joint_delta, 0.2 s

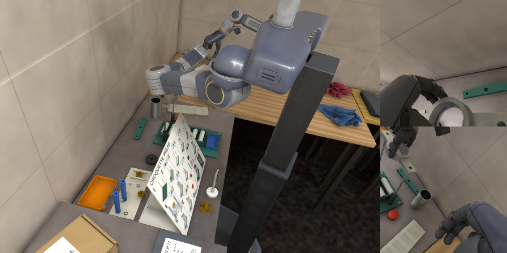R joints 91 77 -80 92 105 -75 -47, 422 -401 1157, 0 0 -100, 71 70 0, 27, tips 15 26 124, 24 68 126, 6 68 125, -10 40 66, -22 39 60. L joints -17 70 -84 69 41 -113 128, 453 -81 1061, 0 0 -100, -67 -75 0, 68, tips 15 -5 124, 24 -88 125, 7 -89 125, -10 -43 56, -22 -42 51. Torso joints 756. Base. Camera -123 825 1744, 34 -69 -63, -85 -52 10

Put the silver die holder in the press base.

Rt500500500i500500500m500500500r500500500l500500500 L497495499494496506500485t501470496i498515499m500517497r500500500l500500500 B500500500
